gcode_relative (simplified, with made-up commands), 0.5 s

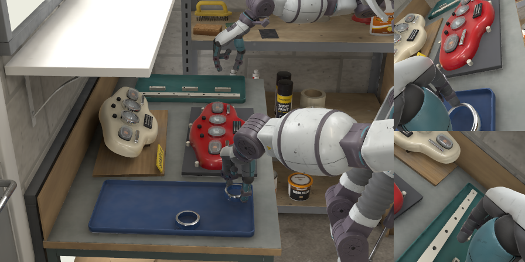R 464 -390 120, 0 0 -100, 98 18 0, 23, tips 21 28 153, 23 88 155, 8 54 93. L 430 299 50, 1 0 -100, -49 87 0, 37, tips 21 -18 153, 21 -97 155, 9 -54 81. Base. Camera 451 1592 925, 6 -88 -48, -100 -6 -1

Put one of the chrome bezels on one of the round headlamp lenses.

T1 G91 G1 X0.0 Y0.0 Z0.0 A0.0 B0.0 C0.0 S23.2
T2 G91 G1 X0.3 Y-0.5 Z9.2 A0.0 B0.0 C0.0 S22.8
T2 M100 (middle) 0.0 -2.0 -1.4
